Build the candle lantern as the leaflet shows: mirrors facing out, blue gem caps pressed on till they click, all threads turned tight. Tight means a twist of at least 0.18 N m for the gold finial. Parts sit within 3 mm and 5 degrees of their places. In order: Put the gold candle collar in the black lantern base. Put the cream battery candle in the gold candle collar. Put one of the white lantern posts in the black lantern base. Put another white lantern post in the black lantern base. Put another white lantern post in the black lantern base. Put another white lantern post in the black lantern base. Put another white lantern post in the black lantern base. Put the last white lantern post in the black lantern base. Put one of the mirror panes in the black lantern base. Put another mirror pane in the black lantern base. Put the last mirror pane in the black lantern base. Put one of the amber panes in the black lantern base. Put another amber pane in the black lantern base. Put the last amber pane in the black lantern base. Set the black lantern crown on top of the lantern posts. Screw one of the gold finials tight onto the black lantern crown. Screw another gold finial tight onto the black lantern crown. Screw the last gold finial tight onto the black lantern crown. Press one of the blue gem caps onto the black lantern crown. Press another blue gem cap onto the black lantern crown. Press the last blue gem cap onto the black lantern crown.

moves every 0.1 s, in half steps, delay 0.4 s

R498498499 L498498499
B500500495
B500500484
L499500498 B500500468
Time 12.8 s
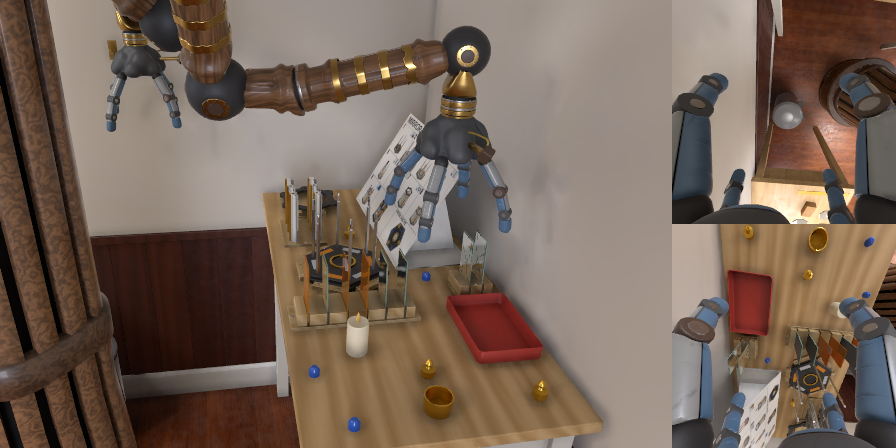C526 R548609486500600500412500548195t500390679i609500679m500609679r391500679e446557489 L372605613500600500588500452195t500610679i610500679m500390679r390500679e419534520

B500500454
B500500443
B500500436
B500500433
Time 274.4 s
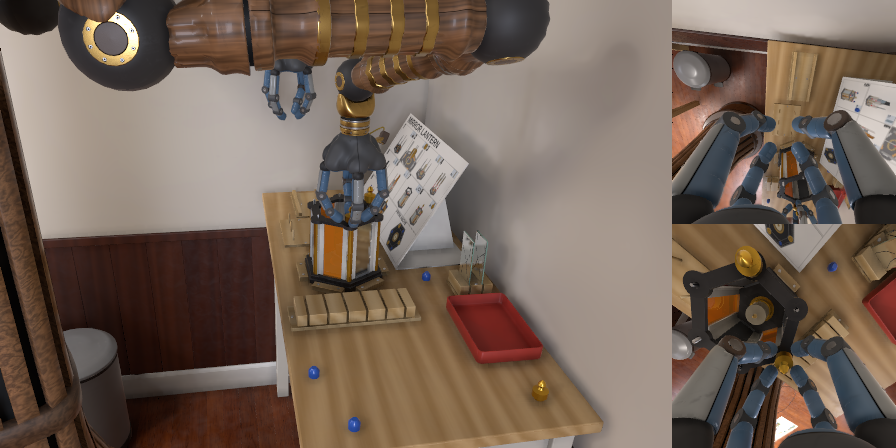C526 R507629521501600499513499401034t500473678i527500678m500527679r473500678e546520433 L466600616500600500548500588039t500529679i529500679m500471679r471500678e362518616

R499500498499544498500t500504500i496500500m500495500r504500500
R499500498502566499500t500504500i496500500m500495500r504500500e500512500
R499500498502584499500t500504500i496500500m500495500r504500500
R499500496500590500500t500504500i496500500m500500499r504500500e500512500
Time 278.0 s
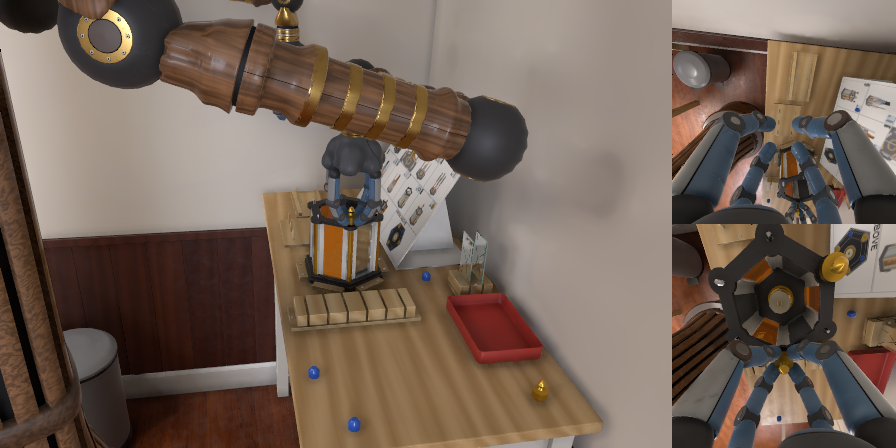C526 R507629521500600500567500426019t500481678i519500678m500520678r480500678e543557423 L466600616500600500548500588039t500529679i529500679m500471679r471500678e362518616

R499498498501496498500t500503498i497500498m500496498r504500498
R501498498501492498500t500499500i501500500m500501500r499500500
R501498498500486500500t500499500i501500500m500501500r499500500e503490503
R499500498500472500500t500498500i502500500m501502500r499500500
R499500496500456500500t500498500i502500500m501502500r498501500
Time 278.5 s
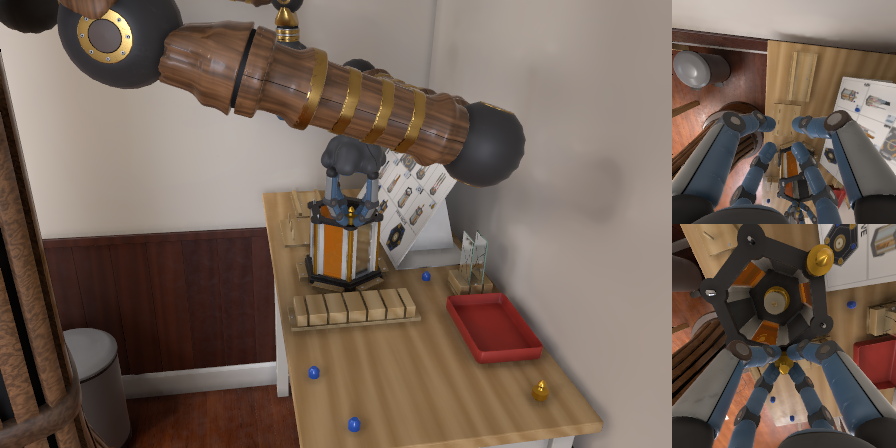C526 R507629521500600500565500424020t500481678i520500678m500520679r480500678e543557423 L466600616500600500548500588039t500529679i529500679m500471679r471500678e362518616

R499498496501434502500t500494499i505500500m500505499r495501499e507474502
R499498496501414502500t500495500m500505500
R499498498500406500500i504500501r496500500e507468508
R499498498500406500500
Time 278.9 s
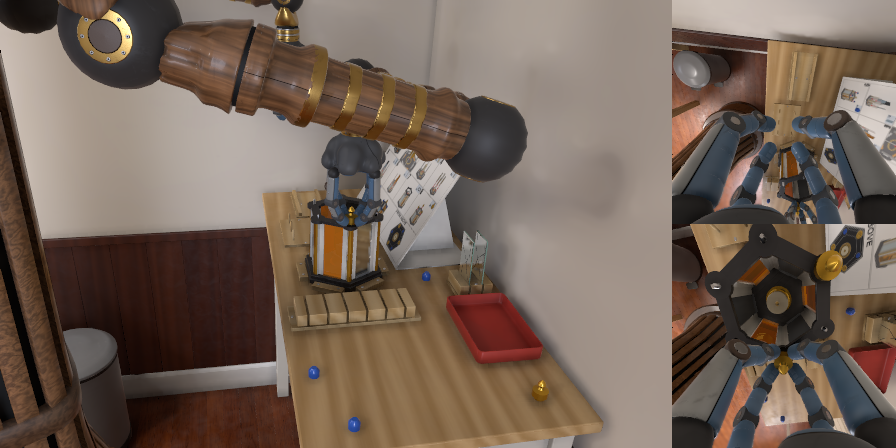C526 R507629521501600500577499437024t500478679i521500678m500522679r478499679e544555424 L466600616500600500548500588039t500529679i529500679m500471679r471500678e362518616

R499496498500406500500e506470507
R501498496500406500500
R501498496501408502500e505474503
R499498496501408502500
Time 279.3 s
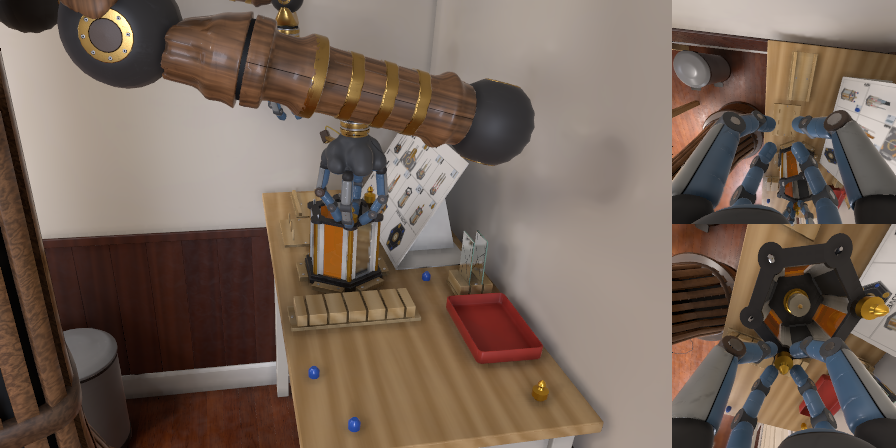C526 R507629521501600500600499498034t500473679i526500678m500527679r473500678e545548425 L466600616500600500548500588039t500529679i529500679m500471679r471500678e362517616

R499498498500406500500e503474510
R499498498500406500500
R499498498500406500500e502476508
R499498496500406500500
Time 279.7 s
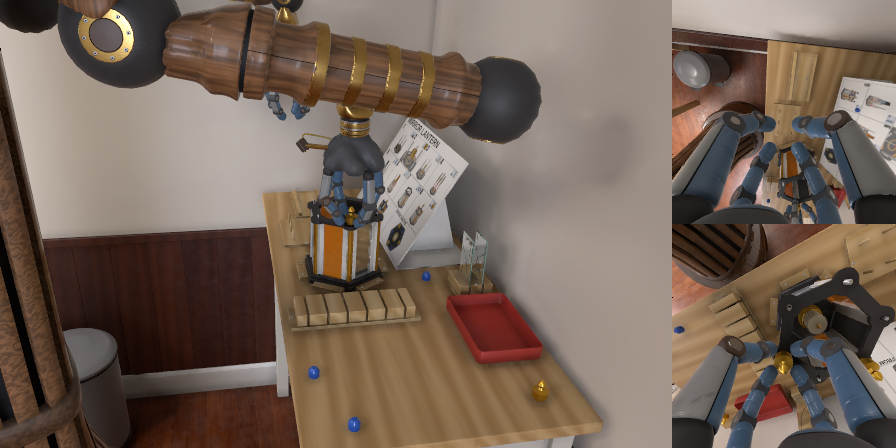C526 R507629521500600500576500565035t500473679i527500679m500527679r473500678e546541425 L466600616500600500548500588039t500529679i529500679m500471679r471500678e362518616

R499498498500406500500e501478510
R499500496500408500500
R499498498500408500500
R499498498500406500500e500480508
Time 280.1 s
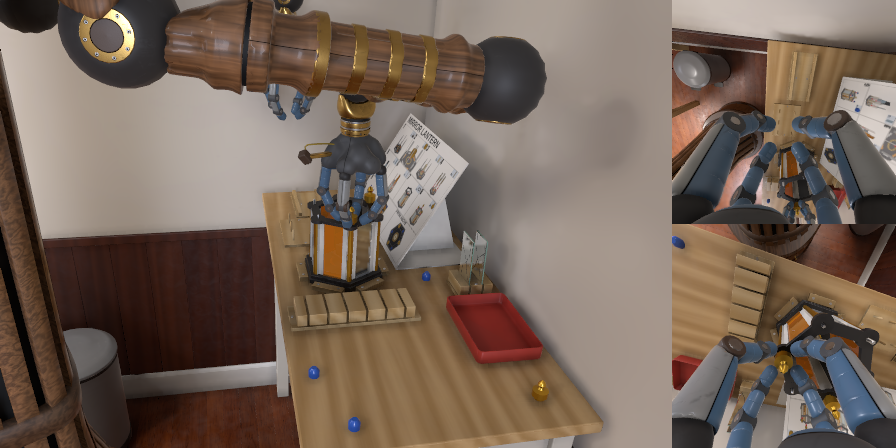C526 R507629521500600500513500599035t500473679i527500679m500527679r473500678e547536427 L466600616500600500548500588039t500529679i529500679m500471679r471500678e362517616

R501498496500406500500
R501498496500406500500
R499500496500406500500e500486506
R499498498500408500500
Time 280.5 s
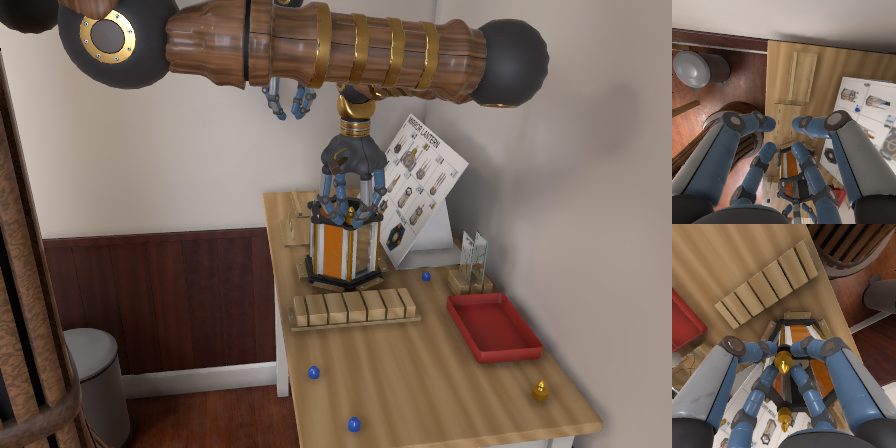C526 R507629521500600500444500583035t500473679i527500679m500527679r473500678e547531428 L466600616500600500548500588039t500529679i529500679m500471679r471500678e362518616

R499498498500408500500e498486513
R499500498500406500500
R499498498500406500500e498486509
R499496498500406500500
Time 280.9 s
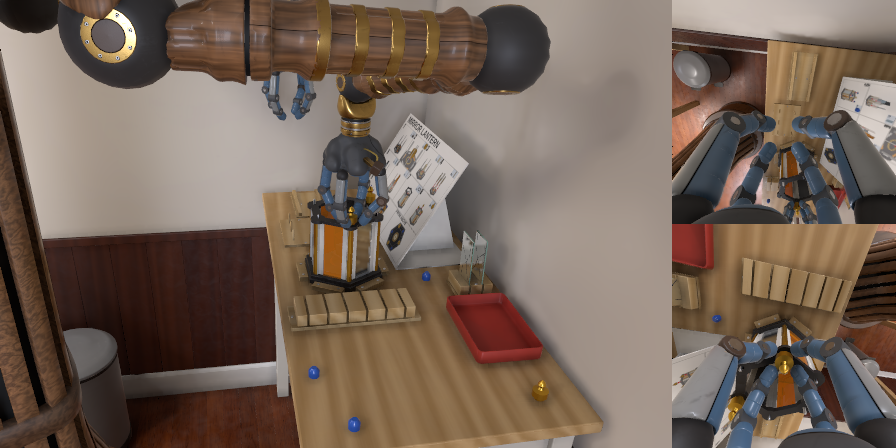C526 R507629521500600500403500524035t500473679i527500679m500527679r473500678e547527430 L466600616500600500548500588039t500529679i529500679m500471679r471500678e362517616

R499498496500406500500e498488509
R499500496501406502500
R501498498501406502500e498492507
R501500496500408500500
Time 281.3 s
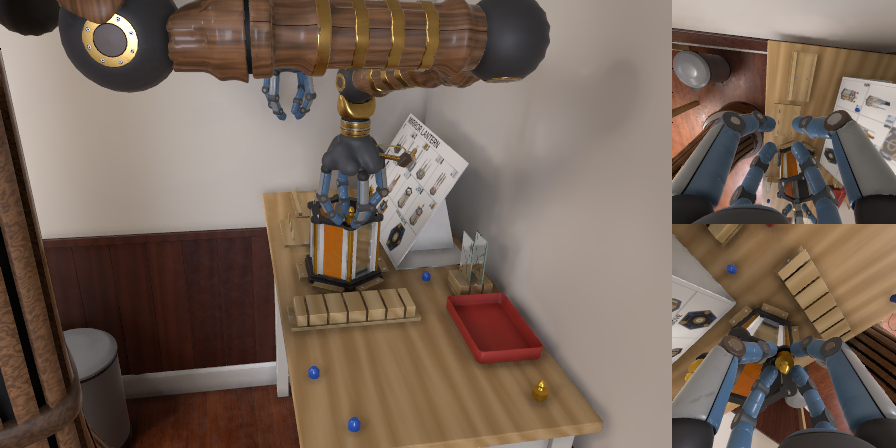C526 R507629521500600499412500453035t500473679i527500679m500527679r473500678e547524431 L466600616500600500548500588039t500529679i529500679m500471679r471500678e362517616

R499498496502408499500e498490507
R499498498502416499500
R499498498500450500500
R499498496
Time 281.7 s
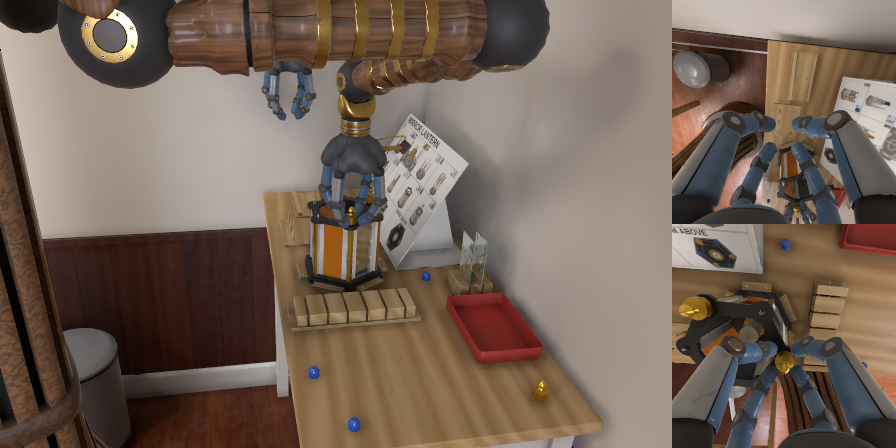C526 R507629521500600499466499406035t500473679i527500679m500527679r473500678e546521432 L466600616500600500548500588039t500529679i529500679m500471679r471500678e362518616

hold
hold
R499500496500504500500t500503500i497500500m500497500r502500500
R499500496500510500500t500505500i495500500m500495500r504500500
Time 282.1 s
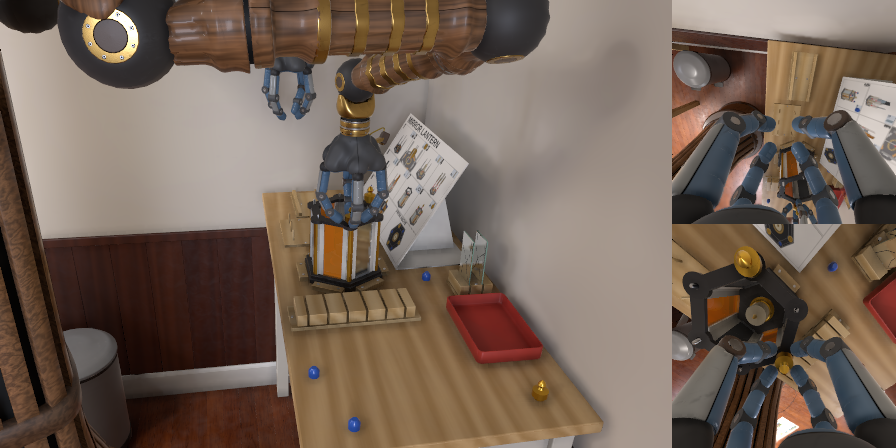C526 R507629521500600499515499401035t500473679i527500679m500527679r473500678e546520433 L466600616500600500548500588039t500529679i529500679m500471679r471500678e362518616

R499498498500526500500
R499498498502544499500t500505500i495500500m500495500r504500500e500508500
R499500498502566499500t500505500i495500500m500495500r504500500
R501498496500584500500t500505500i495500500m500495500r504500500e500510500
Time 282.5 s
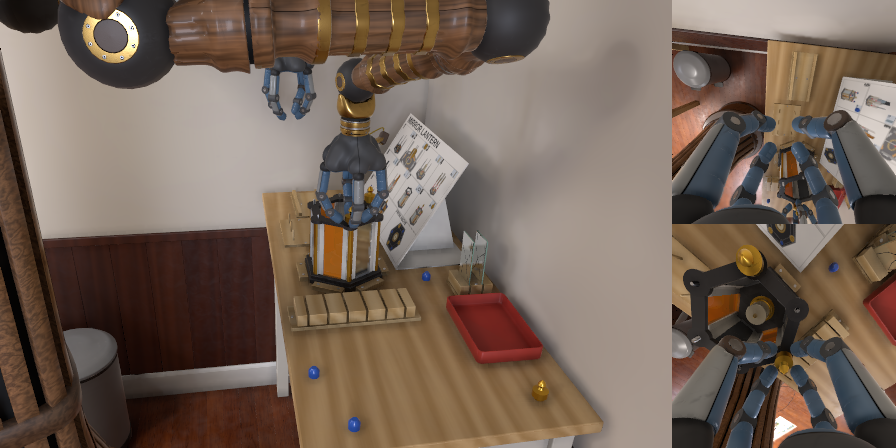C526 R507629521500600499513499401032t500474679i526500679m500526679r473500678e546520433 L466600616500600500548500588039t500529679i529500679m500471679r471500678e362518616

R501498496500592500500t500500499i500500499m499499499r504500500
R499500498500592500500t500503498i495501497m499495497r503500498e500514500
R499500498500592500500t500508495i488501493m500487493r510500494
R499500496500592500500t500513494i481501491m500481490r516500491e500514500
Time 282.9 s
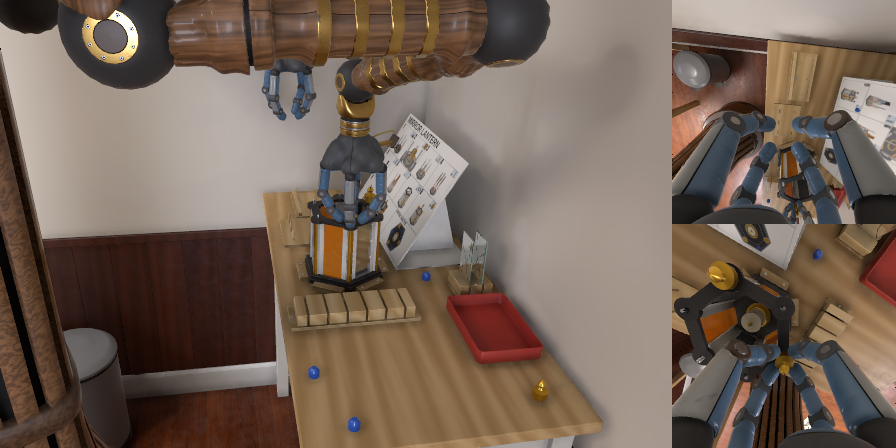C526 R507629521500600500472500404023t500480679i521500680m501522680r478500679e547521432 L466600616500600500548500588039t500529679i529500679m500471679r471500678e362518616

R499498496500590500500t500514493i479500489m500479488r518500490
R499498498500590500500m500480489
R498498499500592500500i481500489e501518496
R498498499500592500500
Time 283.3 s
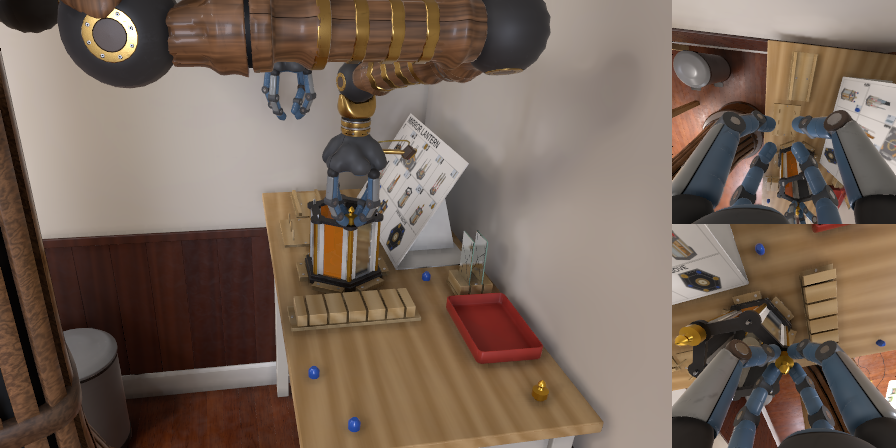C526 R507629521500600499415499447021t500480679i520500679m501521679r479500678e547524431 L466600616500600500548500588039t500529679i529500679m500471679r471500678e362518616

R499498498500590500500e499518498
R499498498500590500500
R499498498500592500500e499514498
R499498498502592499500
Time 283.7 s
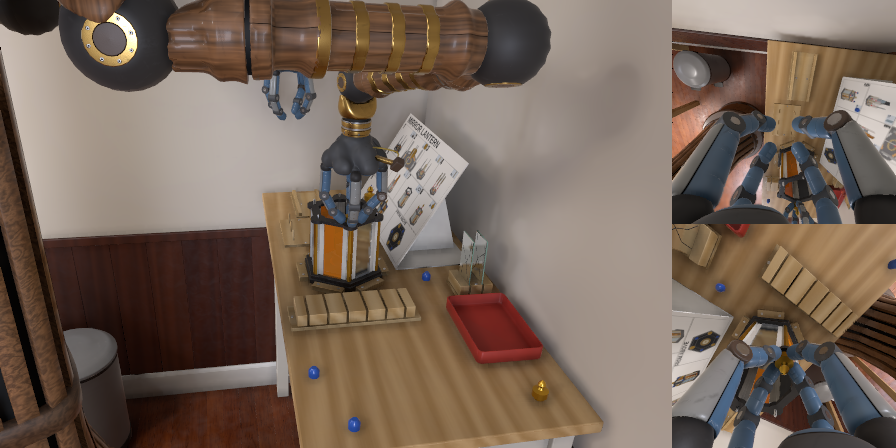C526 R507629521499600500401499515020t500481679i519500679m500520679r480500678e547528429 L466600616500600500548500588039t500529679i529500679m500471679r471500678e362517616

R499498498502590499500
R500498500500590500500e499524496
R500498500500592500500
R500498500500592500500e498518501
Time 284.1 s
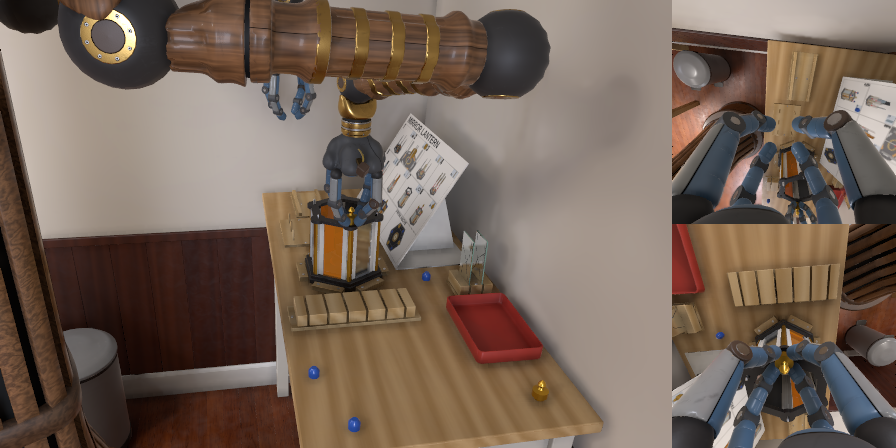C526 R507629520499600500435500576020t500481679i519500679m500520679r480500678e547531428 L466600616500600500548500588039t500529679i529500679m500471679r471500678e362517616

R500498500500592500500
R499498498500592500500i481499489m502481489
R501498498502590499500e496524499
R501498498501592498500
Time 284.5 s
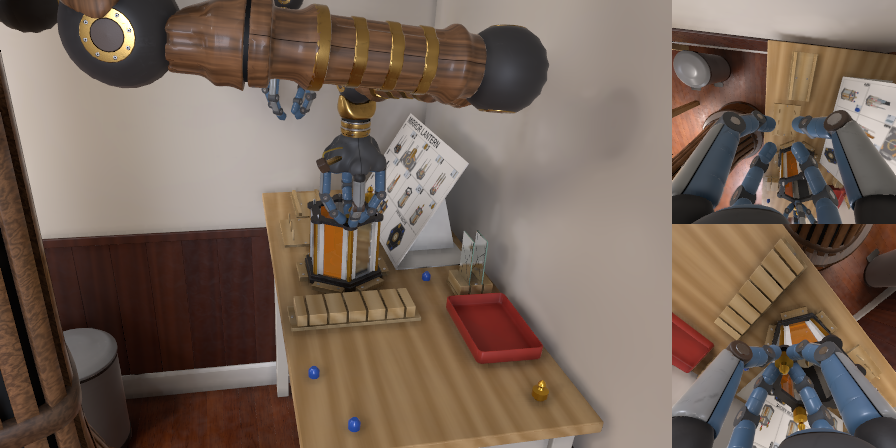C526 R507630521499600500500500600020t500481679i519500679m500520679r480500678e547536427 L466600616500600500548500588039t500529679i529500679m500471679r471500678e362518616

R499498498499594498500e496526499
R499498498500594500500
R499498498502596499500e495528497
R499498498502596499500
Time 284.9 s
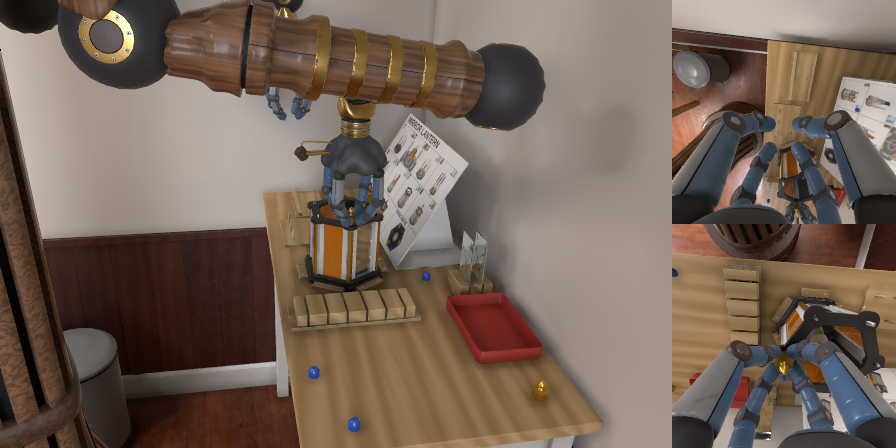C526 R507630521500600500565500576020t500481679i519499679m501520679r480500678e546541425 L466600616500600500548500588039t500529679i529500679m500471679r471500678e362518616

R499498498500594500500e494528500
R499498498500596500500
R499498498500596500500e492530500
R499498498500594500500
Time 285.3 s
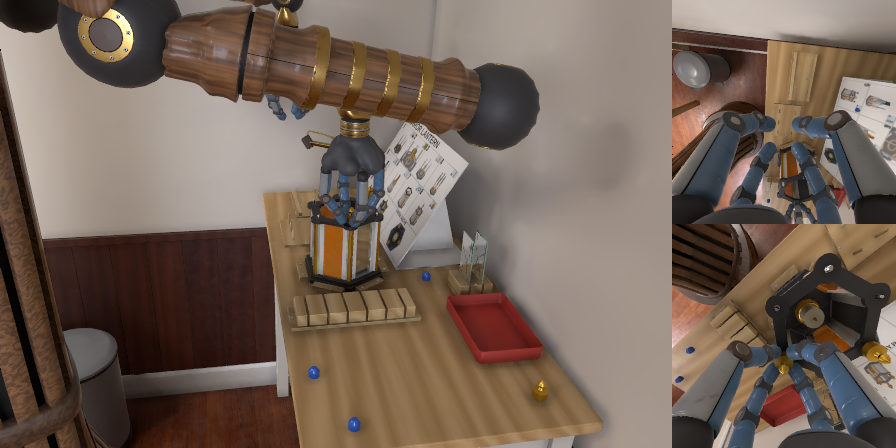C526 R507630521500600500599500511020t500481679i519499679m501520679r480500678e545548424 L466600616500600500548500588039t500529679i529500679m500471679r471500678e362518616

R499498498499572498500
R499498496499534498500
hold
hold
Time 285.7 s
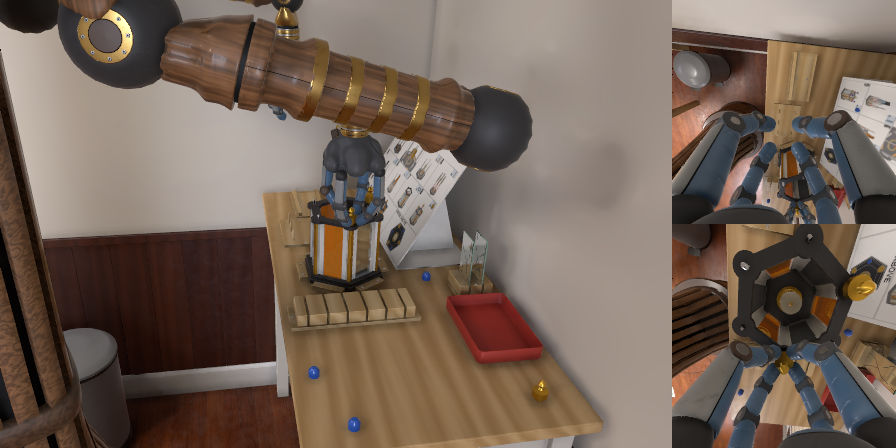C526 R507630521500600500581500441020t500481679i519499679m501520679r480500678e544555423 L466600616500600500548500588039t500529679i529500679m500471679r471500678e362518616

R499498498500498500500t500510494i486500492m501485492r513501493
R499498498500496500500t500504498i495500498m500495498r504500498
R499498496500492500500t500499500i501500500m500501500r499500500
R499498496500486500500t500499500r499500500
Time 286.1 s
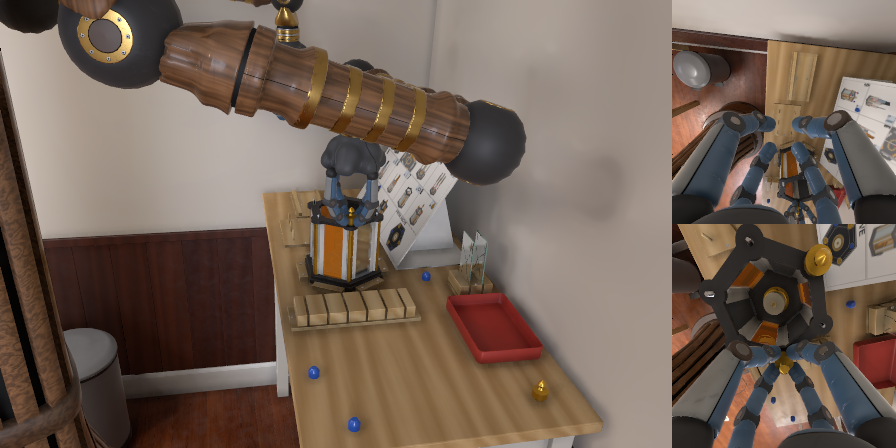C526 R507630521500600500564499423020t500481679i519499679m501520679r480500678e543557423 L466600616500600500548500588039t500529679i529500679m500471679r471500678e362518616

R499498496500472500500t500498500i502499500m501501500r498500500e504484505
R499498498500456500500t500498500m501502500r498500500
R499498498500434500500t500494500i506500500m500505500r494500500e506476507
R501498496500414500500m500505499
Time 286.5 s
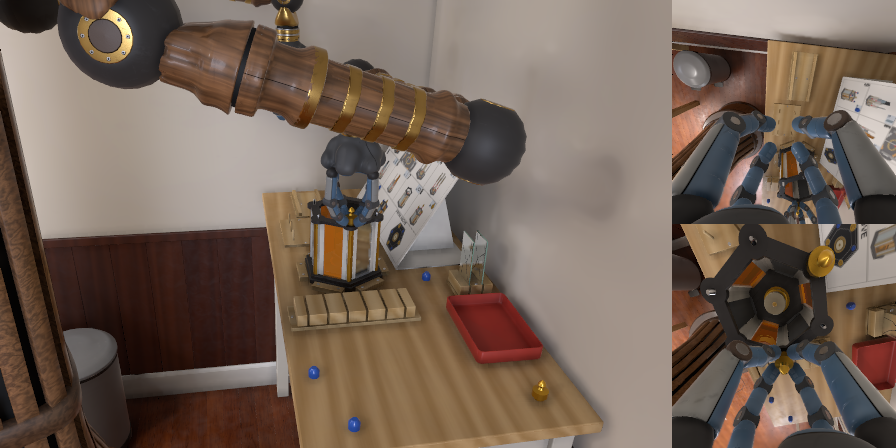C526 R507629521500600500568499427023t500480679i521500679m500522679r478500678e543556423 L466600616500600500548500588039t500529679i529500679m500471679r471500678e362518616

R501498496501406502500r497500501e507468504
R499498496501406502500m499502500
R499498498500406500500e506474505
R501498498500406500500e505470509
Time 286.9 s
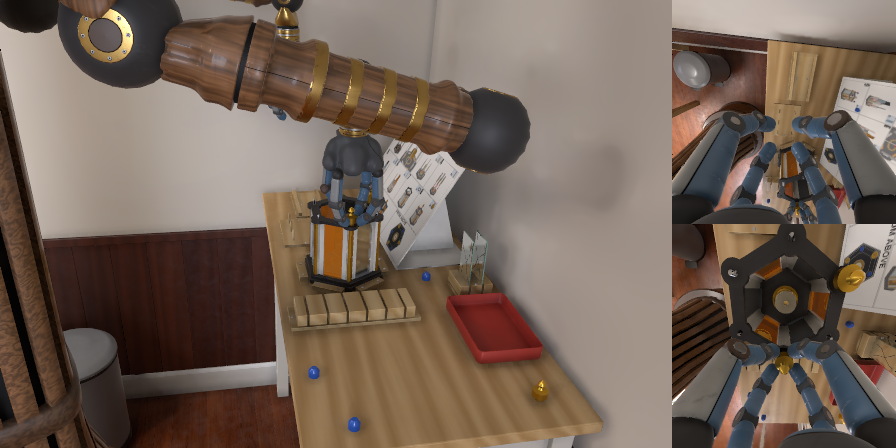C526 R507629521501600499592499461030t500475679i524499679m501525679r475500678e545551424 L466600616500600500548500588039t500529679i529500679m500471679r471500678e362518616

R499498498501406502500
R499498498501408502500e504476505
R501498496500408500500
R501498496500406500500e502476508
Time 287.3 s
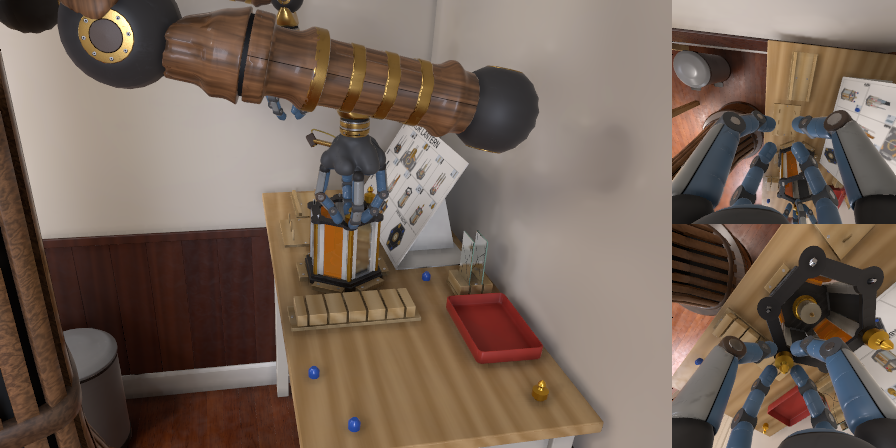C526 R507629521501600500594499533035t500473679i527500679m500528679r473500679e546543425 L466600616500600500548500588039t500529679i529500679m500471679r471500678e362518616

R499498496500406500500
R499498498500406500500e501478510
R499498498500406500500
R499498498500406500500e500482508
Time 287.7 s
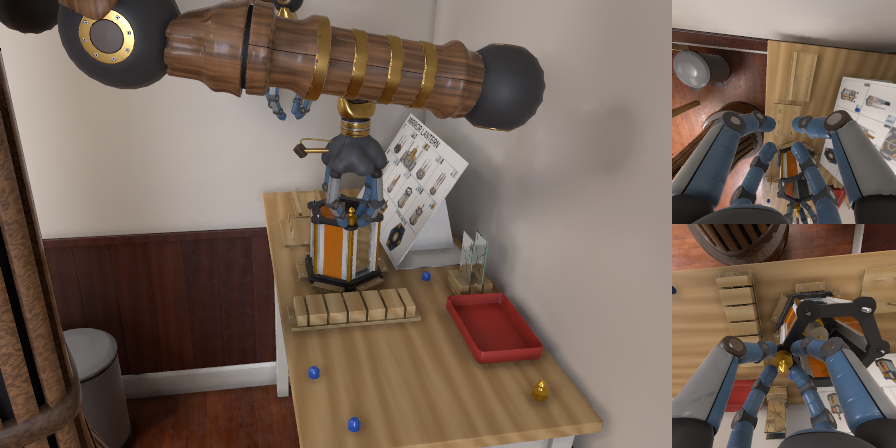C526 R507629521500600500548500588035t500473679i527500679m500528679r473500679e547538426 L466600616500600500548500588039t500529679i529500679m500471679r471500678e362518616

R499498496500406500500
R499498496500408500500e499482511
R499500498500408500500
R499498498500406500500e499482511
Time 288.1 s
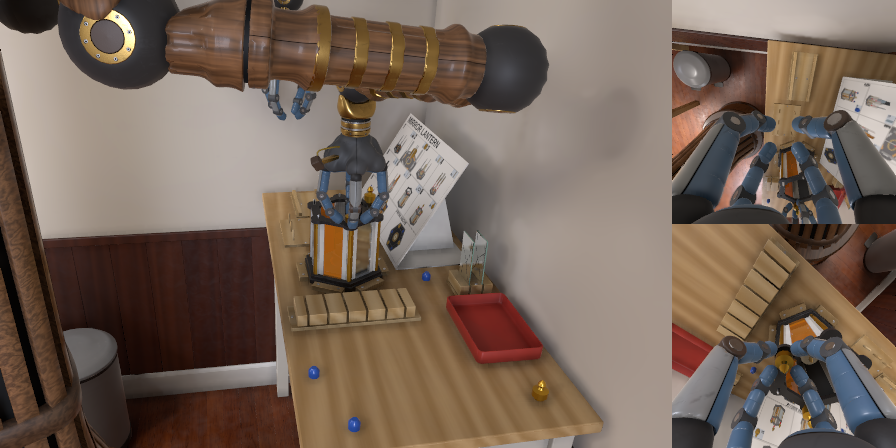C526 R507629521500600500477500597035t500473679i527500679m500528679r473500679e547533428 L466600616500600500548500588039t500529679i529500679m500471679r471500678e362518616

R499498496500406500500
R499498498500406500500
R501498498500406500500e498490509
R501498496500406500500e498486509
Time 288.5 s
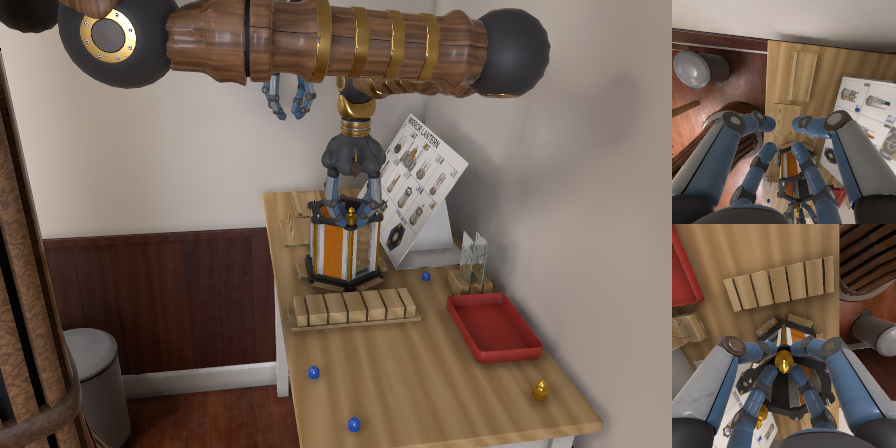C526 R507629521500600500418500557035t500473679i527500679m500528679r473500679e547529429 L466600616500600500548500588039t500529679i529500679m500471679r471500678e362518616

R499500496500406500500e498488509
R498498499501408502500
R499498498501408502500e498488509
R501498496500406500500
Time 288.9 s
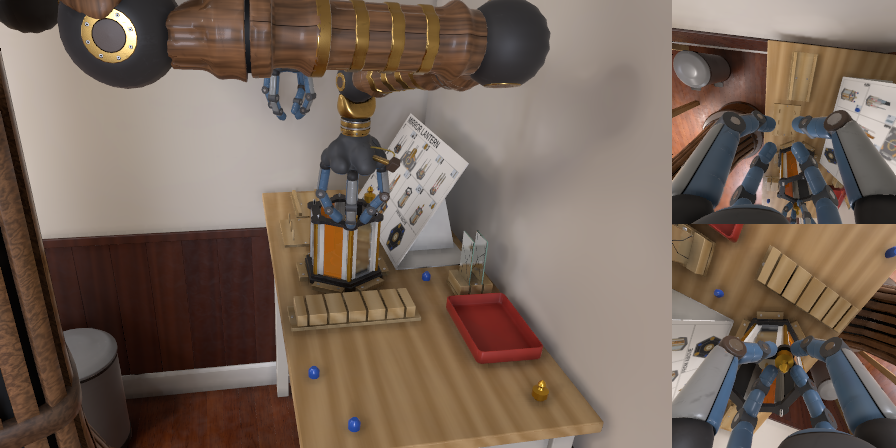C526 R507629521500600499401500487035t500473679i527500679m500528679r473500679e547525430 L466600616500600500548500588039t500529679i529500679m500471679r471500678e362518616

R501498496502406499500e498490507
R499498498502406499500
R499498498500406500500e499492504
R499498496500416500500
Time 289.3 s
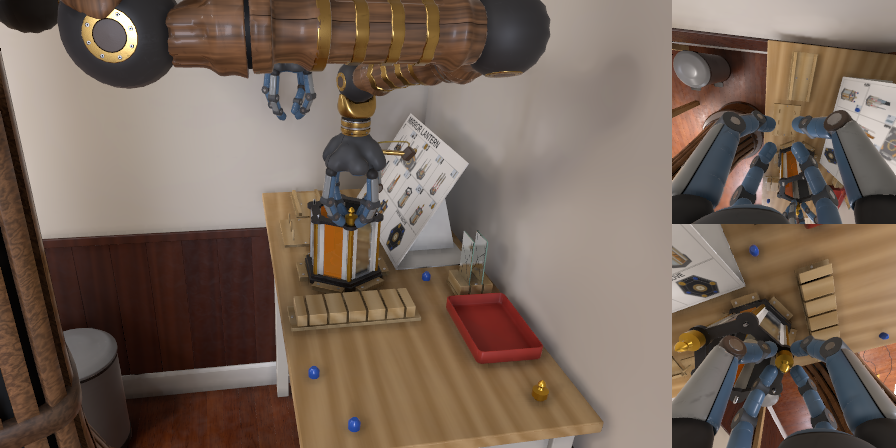C526 R507629521500600499435499424035t500473679i527500679m500528679r473500679e547522432 L466600616500600500548500588039t500529679i529500679m500471679r471500678e362518616

R499498496500452500500
R501498498500486500500
hold
hold
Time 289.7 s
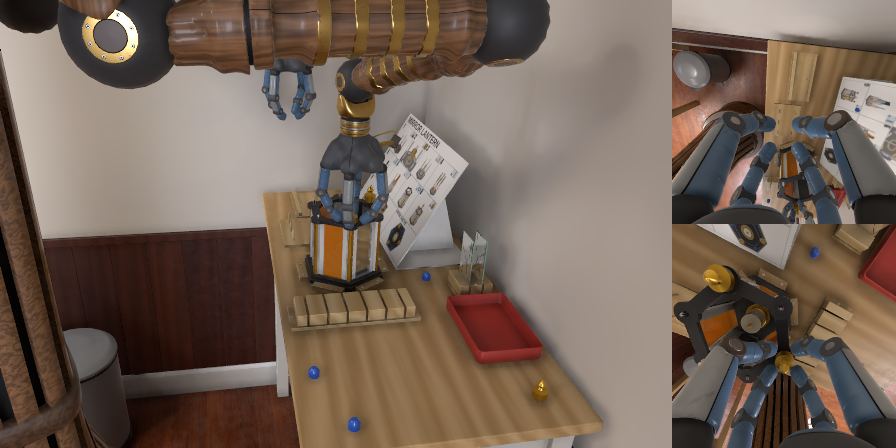C526 R507629521500600499501499400035t500473679i527500679m500528679r473500679e546520433 L466600615500600500548500588039t500529679i529500679m500471679r471500678e362518616

R499498496500504500500t500504500i496500500m500496500r504500500
R499498496500510500500t500505500i494500500m500495500r506500500
R499500498502526499500t500506500m500495500
R499500498502544499500t500506500i494500500m500494500r506500500
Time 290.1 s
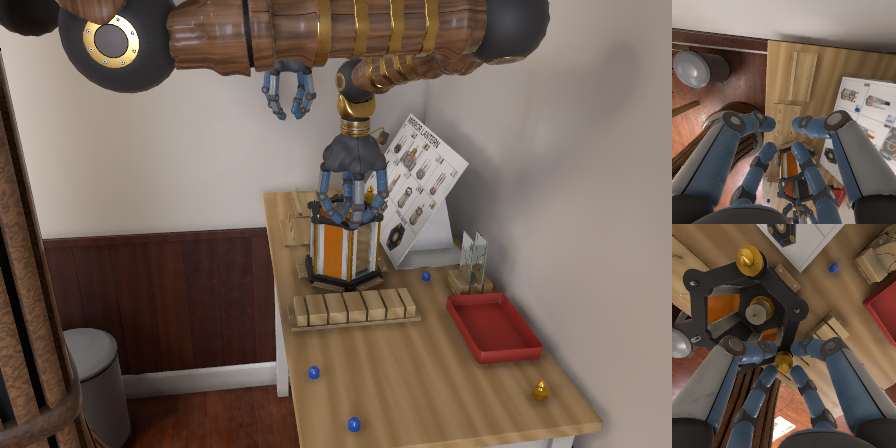C526 R507629521500600499515499401035t500473679i527500679m500528679r473500679e546520433 L466600616500600500548500588039t500529679i529500679m500471679r471500678e362518616

R499498496500566500500t500505500i494500500m500494500r506500500e501510498
R499498496500584500500t500501499i494500499m500494499r501500499
R499500496500592500500t500505497i492501496m500493496r508500496e500512500
R499500498500592500500t500510494i486501491m500487492r515500491
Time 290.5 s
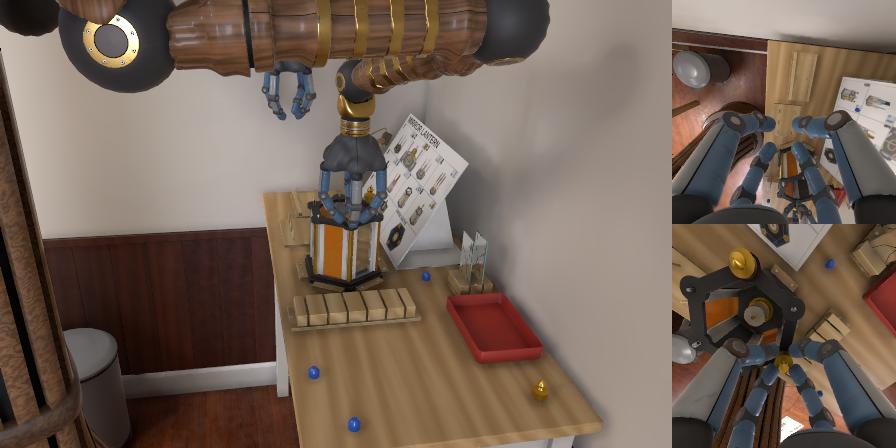C526 R507629521500600500500500400025t500478679i522500679m500523679r478500680e547521432 L466600616500600500548500588039t500529679i529500679m500471679r471500678e362518616

R499500498500590500500t500515492i480501487m500481488r522500488e500514500
R499498498500590500500r521500488
R499498498500592500500i481500489r520500489e500512500
R499496498500592500500
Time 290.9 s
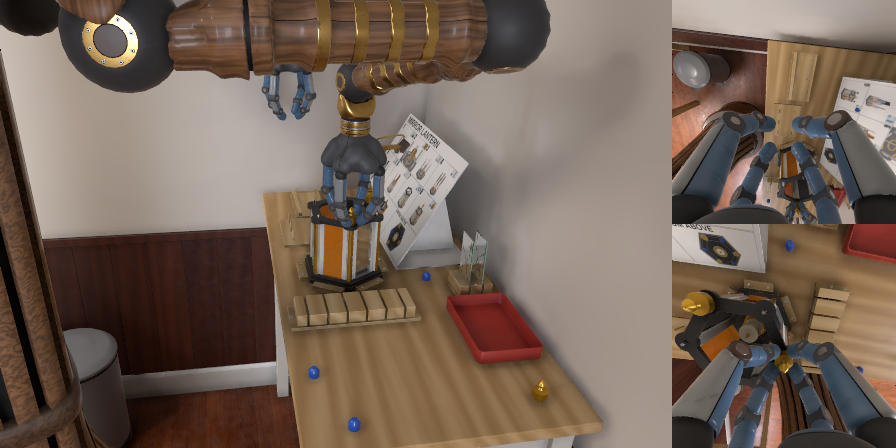C526 R507629521500600499440500420022t500479679i520499680m500520679r479500680e547524431 L466600616500600500548500588039t500529679i529500679m500471679r471500678e362518616

R499496498500590500500
R499498498500590500500e501518496
R499498498500592500500
R499496498500592500500e499516498
